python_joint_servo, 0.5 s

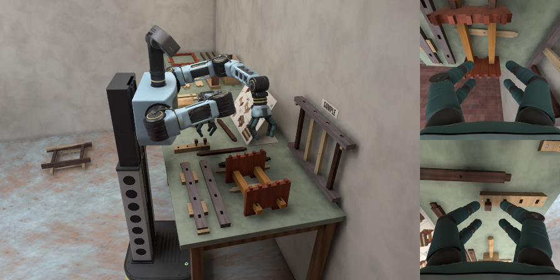R joints 100 -18 -107 93 -81 60 94, 252 194 122, -6 17 -98, -97 -24 1, 32, tips 18 -24 131, 19 24 131, -19 24 131, -19 -24 131. L joints 105 10 -95 77 -73 70 83, 504 -88 273, 10 -33 -94, 96 28 0, 52, tips 19 34 131, 19 -34 131, -19 -35 131, -19 34 131. Torso joints 714. Base. Camera 253 -1308 1010, 1 85 -53, 100 -2 0
right.servo_j([1.746, -0.309, -1.861, 1.618, -1.411, 1.044, 1.633])
right.gripper.move(0.032)
right.move_thumb(0.018, -0.024, 0.131)
right.move_index(0.019, 0.024, 0.131)
right.move_middle(-0.019, 0.024, 0.131)
right.move_ring(-0.019, -0.024, 0.131)
left.servo_j([1.827, 0.166, -1.657, 1.352, -1.280, 1.230, 1.449])
left.gripper.move(0.052)
left.move_thumb(0.019, 0.034, 0.131)
left.move_index(0.019, -0.034, 0.131)
left.move_middle(-0.019, -0.035, 0.131)
left.move_ring(-0.019, 0.034, 0.131)
torso.move(0.714)
base.move(0.000, 0.000, 0.000)

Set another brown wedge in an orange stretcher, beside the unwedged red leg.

right.servo_j([1.668, -0.353, -1.926, 1.558, -1.487, 0.988, 1.673])
right.gripper.move(0.033)
right.move_thumb(0.018, -0.023, 0.130)
right.move_index(0.019, 0.025, 0.130)
right.move_middle(-0.019, 0.025, 0.131)
right.move_ring(-0.019, -0.023, 0.130)
left.servo_j([1.825, 0.167, -1.658, 1.355, -1.281, 1.228, 1.449])
left.move_middle(-0.019, -0.034, 0.131)
